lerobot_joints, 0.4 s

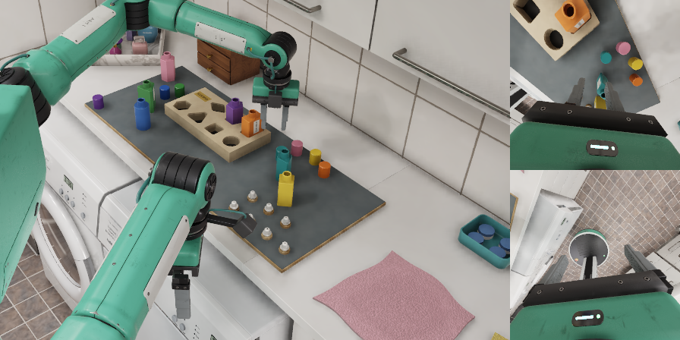R joints 112 45 -89 117 -69 98 -106, 471 -172 306, 0 0 -100, 0 -100 0, 110. L joints 110 64 -117 86 -81 82 -73, 610 494 150, 0 1 -100, 100 -5 0, 39. Torso joints 690. Base. Camera 571 -866 1101, 0 78 -63, 100 3 3
{"right_j1.pos": 111.7, "right_j2.pos": 45.0, "right_j3.pos": -88.8, "right_j4.pos": 117.2, "right_j5.pos": -68.8, "right_j6.pos": 97.5, "right_j7.pos": -106.2, "right_grip.pos": 100, "left_j1.pos": 110.2, "left_j2.pos": 63.6, "left_j3.pos": -116.8, "left_j4.pos": 86.5, "left_j5.pos": -80.9, "left_j6.pos": 82.3, "left_j7.pos": -72.8, "left_grip.pos": 35, "t1.pos": 689.7, "forward.pos": 0.0, "left.pos": 0.0, "turn_left.pos": 0.0}

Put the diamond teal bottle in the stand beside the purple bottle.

{"right_j1.pos": 111.7, "right_j2.pos": 45.1, "right_j3.pos": -88.7, "right_j4.pos": 117.3, "right_j5.pos": -68.7, "right_j6.pos": 97.5, "right_j7.pos": -106.2, "right_grip.pos": 100, "left_j1.pos": 106.3, "left_j2.pos": 57.2, "left_j3.pos": -115.5, "left_j4.pos": 84.3, "left_j5.pos": -80.3, "left_j6.pos": 79.3, "left_j7.pos": -69.8, "left_grip.pos": 35, "t1.pos": 689.6, "forward.pos": 0.1, "left.pos": 0.0, "turn_left.pos": 0.0}
